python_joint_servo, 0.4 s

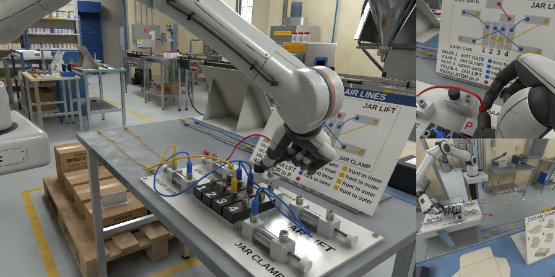R joints 56 60 65 32 81 -93, 586 -412 109, 3 57 -82, 100 -4 1, 0, tips 25 52 155, 28 79 157, 9 65 87, -15 62 78, -32 61 71. Torso joints 582. Base. Camera -2 -849 390, 63 72 -29, 76 -65 2
arm.servo_j([0.978, 1.045, 1.135, 0.553, 1.409, -1.620])
arm.gripper.move(0.000)
arm.move_thumb(0.025, 0.052, 0.155)
arm.move_index(0.028, 0.079, 0.157)
arm.move_middle(0.009, 0.065, 0.087)
arm.move_ring(-0.015, 0.062, 0.078)
arm.move_little(-0.032, 0.061, 0.071)
torso.move(0.582)
base.move(0.000, 0.000, 0.000)

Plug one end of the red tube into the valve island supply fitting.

arm.servo_j([0.976, 1.040, 1.143, 0.556, 1.404, -1.621])
arm.move_thumb(0.028, 0.062, 0.149)
arm.move_index(0.028, 0.069, 0.151)
arm.move_middle(0.009, 0.064, 0.088)
arm.move_ring(-0.015, 0.061, 0.079)
arm.move_little(-0.031, 0.060, 0.071)
